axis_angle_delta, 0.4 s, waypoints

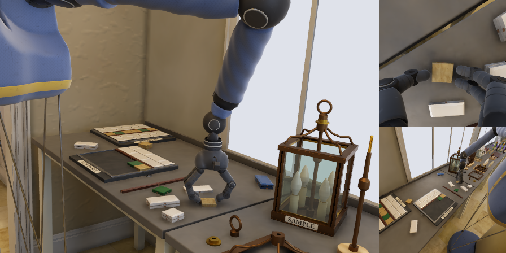R 406 -561 17, 0 1 -100, -63 78 1, 54, tips 0 -38 162, 15 38 165, -15 38 165. Base. Camera -726 -1179 553, 83 52 -22, 54 -84 6

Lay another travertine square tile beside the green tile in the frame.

position: 0.0 0.0 -0.6; rotation: 0.01 -0.97 -0.23 0.1; gripper: 5.4; thumb: 0.0 0.0 0.1; index: 0.0 0.0 0.0; middle: 0.0 0.0 0.0
base: 0.0 0.0 0.0
